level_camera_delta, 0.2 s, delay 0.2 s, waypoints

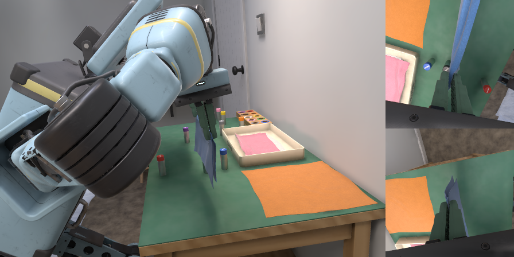R 17 171 554, 11 99 2, -99 12 -12, 2. L -5 170 759, 11 99 1, -99 11 -13, 7. Base. Camera 1178, -3 27 96, 99 11 0

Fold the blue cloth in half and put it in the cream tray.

R502494500500500500498 L502494500500500499499 B500500500
